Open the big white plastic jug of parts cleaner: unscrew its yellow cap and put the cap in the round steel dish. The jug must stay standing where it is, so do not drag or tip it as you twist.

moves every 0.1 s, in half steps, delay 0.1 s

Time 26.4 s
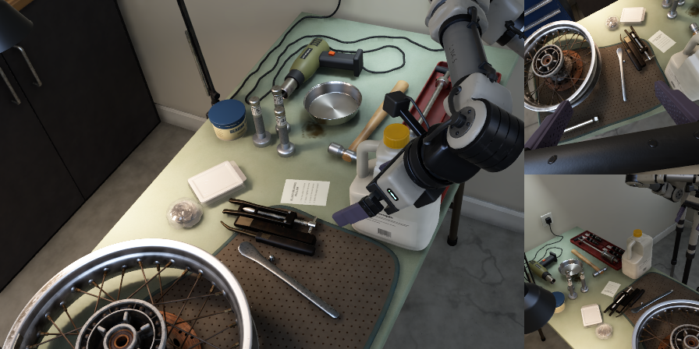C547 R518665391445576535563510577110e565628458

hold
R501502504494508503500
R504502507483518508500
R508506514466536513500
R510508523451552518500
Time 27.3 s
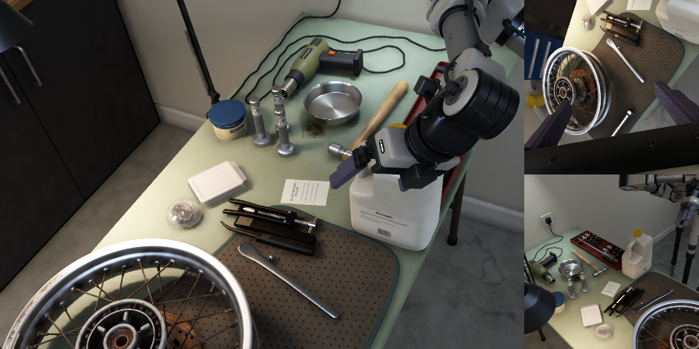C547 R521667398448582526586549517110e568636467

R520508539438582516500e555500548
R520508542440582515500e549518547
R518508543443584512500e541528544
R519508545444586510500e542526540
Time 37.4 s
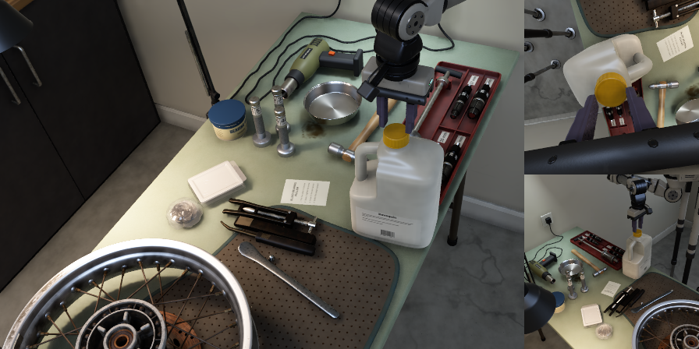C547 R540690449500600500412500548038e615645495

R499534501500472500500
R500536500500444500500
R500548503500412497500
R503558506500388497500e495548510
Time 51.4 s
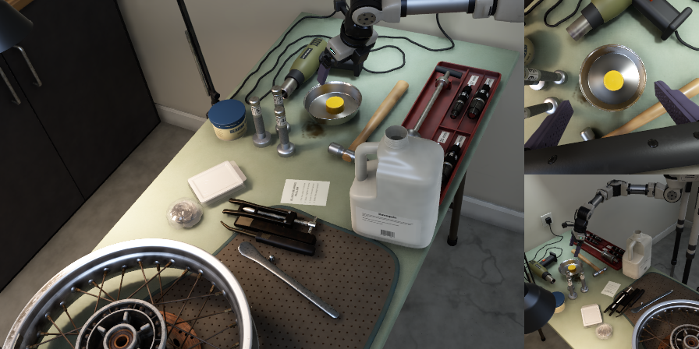C547 R521722539474592531583504556110e623670500

hold
hold
hold
hold
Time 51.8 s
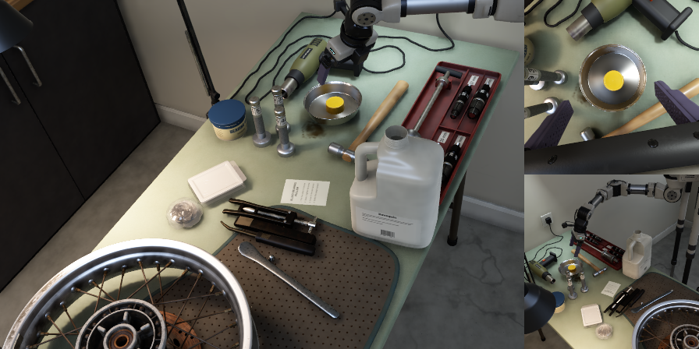C547 R521722539474592531582504556110e623670500

done
